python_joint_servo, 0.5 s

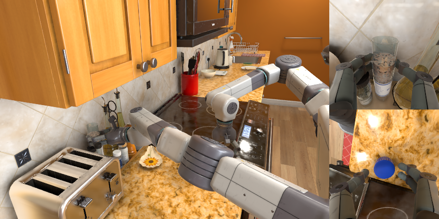R joints -44 115 50 122 -79 77 -152, 414 -226 53, 0 0 -100, 92 39 0, 65, tips 0 -43 145, 12 39 147, -12 40 146. L joints 107 -14 -119 30 -140 42 -3, 904 -47 156, 98 3 -21, 3 -100 0, 43, tips 0 30 145, 12 -31 146, -12 -30 146. Torso joints 225. Camera 282 602 610, 39 -84 -38, -91 -41 -4
right.servo_j([-0.776, 2.016, 0.881, 2.134, -1.387, 1.337, -2.650])
right.gripper.move(0.065)
right.move_thumb(0.000, -0.043, 0.145)
right.move_index(0.012, 0.039, 0.147)
right.move_middle(-0.012, 0.040, 0.146)
left.servo_j([1.866, -0.252, -2.076, 0.523, -2.442, 0.727, -0.045])
left.gripper.move(0.043)
left.move_thumb(0.000, 0.030, 0.145)
left.move_index(0.012, -0.031, 0.146)
left.move_middle(-0.012, -0.030, 0.146)
torso.move(0.225)

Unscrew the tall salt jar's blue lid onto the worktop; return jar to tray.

right.servo_j([-0.607, 1.918, 1.000, 2.207, -1.236, 1.573, -2.634])
right.gripper.move(0.079)
right.move_thumb(0.000, -0.048, 0.146)
right.move_index(0.012, 0.047, 0.146)
right.move_middle(-0.012, 0.047, 0.146)
left.servo_j([1.863, -0.254, -2.075, 0.518, -2.441, 0.726, -0.047])
left.gripper.move(0.028)
left.move_thumb(0.000, -0.009, 0.126)
left.move_index(0.012, 0.004, 0.134)
left.move_middle(-0.012, 0.003, 0.134)
